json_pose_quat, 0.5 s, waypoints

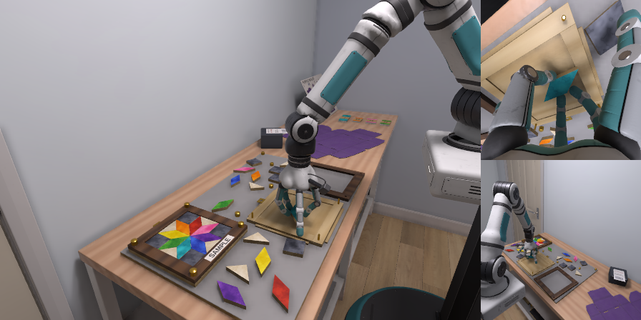R 476 263 59, 0 0 -100, 100 6 0, 35, tips 0 -26 146, 107 -35 134, 14 19 146, -15 22 147, -107 -35 134. Base. Camera 295 937 520, 43 -81 -40, -89 -46 -3
{"arm": {"position": [0.476, 0.263, 0.059], "rotation": [0.001, 0.687, 0.727, 0.000], "gripper": 0.035, "thumb": [0.000, -0.026, 0.146], "index": [0.107, -0.035, 0.134], "middle": [0.014, 0.019, 0.146], "ring": [-0.015, 0.022, 0.147], "little": [-0.107, -0.035, 0.134]}, "base": [0.000, 0.000, 0.000]}

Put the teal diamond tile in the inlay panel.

{"arm": {"position": [0.476, 0.261, 0.048], "rotation": [-0.001, 0.682, 0.731, -0.001], "gripper": 0.032, "thumb": [0.000, -0.024, 0.146], "ring": [-0.014, 0.020, 0.146]}}
